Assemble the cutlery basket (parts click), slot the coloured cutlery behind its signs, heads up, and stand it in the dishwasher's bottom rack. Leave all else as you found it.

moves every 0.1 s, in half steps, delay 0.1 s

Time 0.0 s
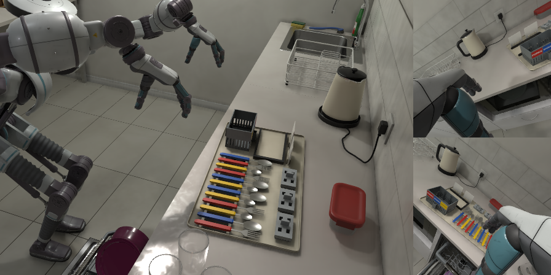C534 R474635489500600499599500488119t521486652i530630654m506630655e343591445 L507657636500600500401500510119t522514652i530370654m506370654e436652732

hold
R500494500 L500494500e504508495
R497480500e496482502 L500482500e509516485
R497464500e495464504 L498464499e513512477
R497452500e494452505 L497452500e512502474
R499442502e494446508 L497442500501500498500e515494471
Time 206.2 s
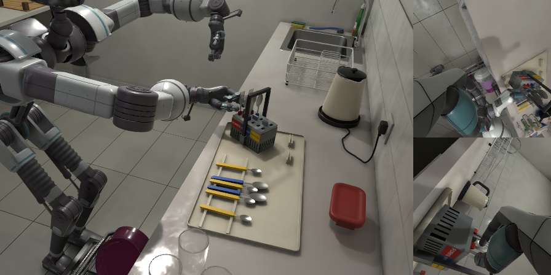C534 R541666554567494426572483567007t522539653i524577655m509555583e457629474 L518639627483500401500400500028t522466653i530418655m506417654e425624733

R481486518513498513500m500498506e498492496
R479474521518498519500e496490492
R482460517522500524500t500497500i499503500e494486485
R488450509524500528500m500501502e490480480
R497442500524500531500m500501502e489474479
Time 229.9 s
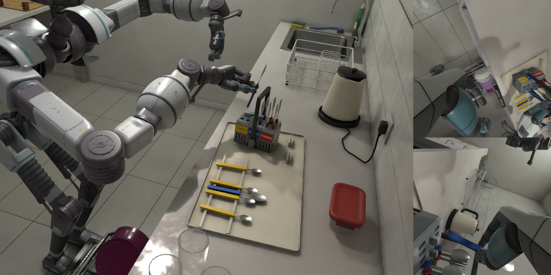C534 R552646552592518466536489593000t521544653i524572655m509556580e438653448 L518639627483500401500400500028t522466653i530418655m506417654e425624733

R518528499486500466500
R514522498488500473500
R510514497493500482500
hold
hold
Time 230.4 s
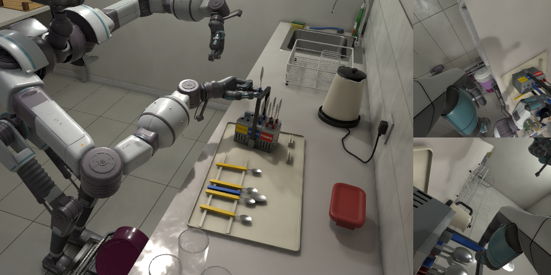C534 R556651552594493466533490594000t521544653i524572655m509556580e435669451 L518639627483500401500400500028t522466653i530418655m506417654e425624733

hold
R503502500497504500500
R504502501496510499500
R506504502493514500500e518492519
R508506503492518501500
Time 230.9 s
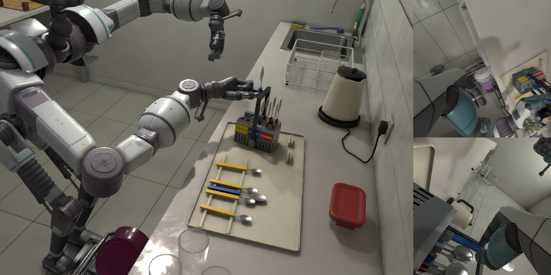C534 R556651552592492462537491592000t521544653i524572655m509556580e436670452 L518639627483500401500400500028t522466653i530418655m506417654e425624733

R508508499493514500500
R506514499497508500500
R502524497
R501532498
R504548495502500501500
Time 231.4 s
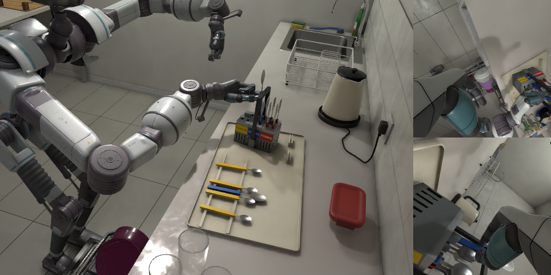C534 R557655551589491455545495589000t521544653i524572655m509556580e438671456 L518639627483500401500400500028t522466653i530418655m506417654e425624733

R504554495503500502500e488530503
R503548492e489526504
R502534494504500501500e492518501
R501518498e494510501
Re499504502
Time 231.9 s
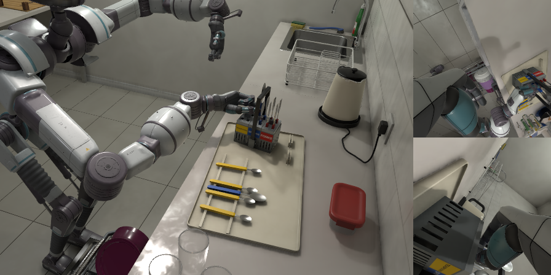C534 R558666550589493454545493589000t521544653i524572655m509556580e435678457 L518639627483500401500400500028t522466653i530418655m506417654e425624733

hold
Rt503507498i501494498
Rt502505499i501495499
Rt500502500i500498500
Rt499500500i500501500
Rt500499500
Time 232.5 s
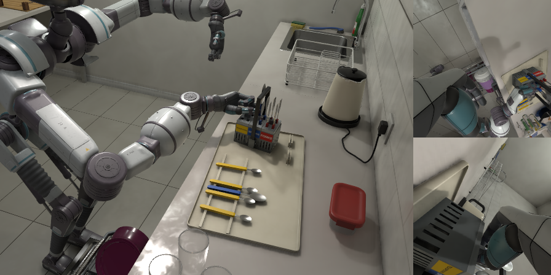C534 R558666550589494455545493589001t521543654i524573656m509556580e435678457 L518639627483500401500400500028t522466653i530418655m506417654e425624733

hold
Rt501499500i500501500
Rt501497500i500503500
Rt501496500i499504500
Rt501496500
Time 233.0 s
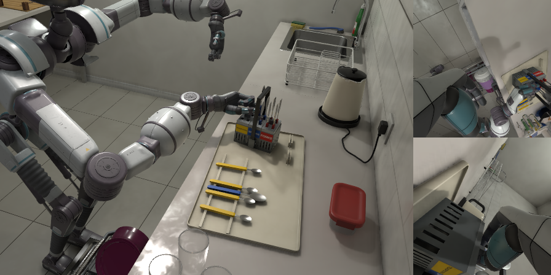C534 R558666550589493454545493589004t520541653i524575655m509556580e435678457 L518639627483500401500400500028t522466653i530418655m506417654e425624733

Rt501497500
hold
R492496504501500506500
R481494508506500512500t500501500
R469486504510498520500m500500501
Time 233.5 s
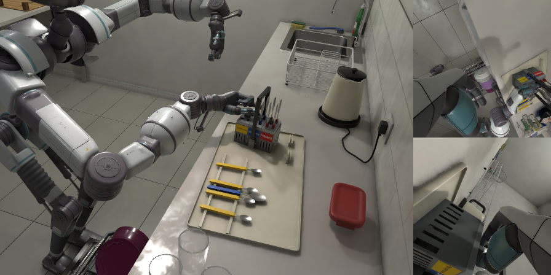C534 R557666550589496454545494589009t521537653i523578655m509556580e435677457 L518639627483500401500400500028t522466653i530418655m506417654e425624733

R462484491512498527500t500503500i500498500m500498513
R462478468514498531500t500504499i500496499m500498512
R466480446516498535500t500507498i501492498m500499507
R472482435515496537500t500501500i500499500m500500503e474432435
R474488432515496537500m500501502e469430436
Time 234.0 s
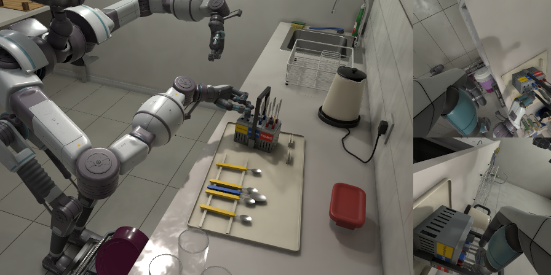C534 R548663543587524457545494589000t521543652i524572654m509554591e433668448 L518639627483500401500400500028t522466653i530418655m506417654e425624733

R476496429518498536500e464438439
R481502427518498536500
R485512425515496537500
R487516422515496537500
R488520420516498538500
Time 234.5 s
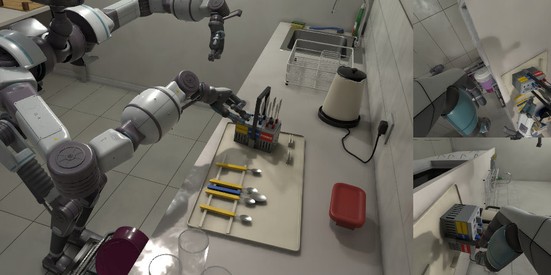C534 R542665525576555466544496590004t521541653i524575655m509555593e424653432 L518639627483500401500400500028t522466653i530418655m506417654e425624733

R492520418518498536500
R494522420516498535500
R497520419515498537500
R497520419515498537500
R497518422516498535500e484486488
